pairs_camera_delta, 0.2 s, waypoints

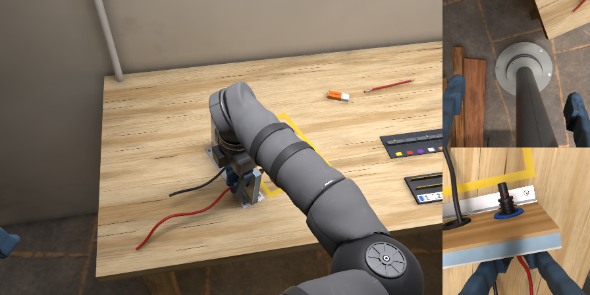R 33 81 831, 3 58 81, 46 71 -53, 5. L -365 116 537, 0 60 80, 91 33 -24, 124. Camera 1638, 0 -60 -80

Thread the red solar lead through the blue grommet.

R: position x=+3 y=-1 z=+1 rotation rx=+0.1 ry=+0.0 rz=+0.0 grip=+27 | L: position x=+0 y=+0 z=+0
